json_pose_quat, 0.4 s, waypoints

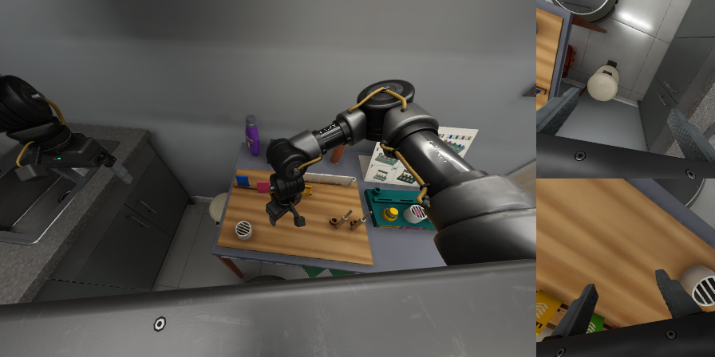R 377 -74 112, 0 0 -100, -58 82 0, 73. L 415 395 337, 0 0 -100, 4 100 0, 110. Base. Camera 122 -5 712, 57 -4 -82, -8 -100 0
{"right": {"position": [0.377, -0.074, 0.112], "rotation": [0.001, 0.303, -0.953, 0.001], "gripper": 0.073}, "left": {"position": [0.415, 0.395, 0.337], "rotation": [0.000, -0.022, -1.000, -0.002], "gripper": 0.110}, "base": [0.000, 0.000, 0.000]}

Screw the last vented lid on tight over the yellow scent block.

{"right": {"position": [0.360, 0.071, 0.079], "rotation": [-0.002, 0.419, -0.908, -0.001]}}
